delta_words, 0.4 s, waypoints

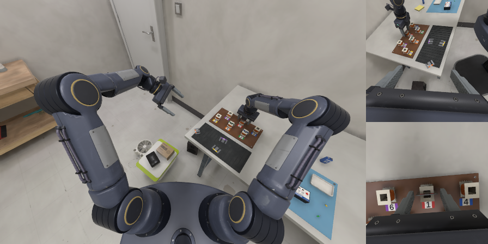R 414 648 523, 18 96 20, 74 0 -67, 59. L -32 456 473, 73 67 -13, -39 25 -88, 110. Camera 688, 0 79 62, 100 0 0

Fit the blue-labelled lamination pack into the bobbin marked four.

R left 7 up 31 near 40 tipaway 0 L right 0 tipaway 0
